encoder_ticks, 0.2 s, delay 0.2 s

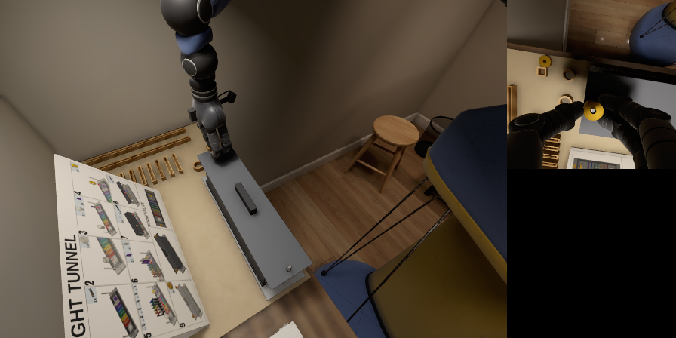R joints 98 64 -113 121 -75 -6 28, 598 -409 154, 1 -1 -100, -46 89 -1, 18, tips 0 -21 176, 15 19 178, -15 19 177. Torso joints 849. Base. Camera 549 94 663, -9 -62 -78, -99 13 1
3166,2782,765,3428,1192,1982,2367,18,0,-21,176,15,19,178,-15,19,177,849,0,0,2048

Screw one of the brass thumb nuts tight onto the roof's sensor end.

3157,2790,785,3434,1183,1984,2882,3,0,-2,168,15,4,172,-15,6,172,845,0,0,2048
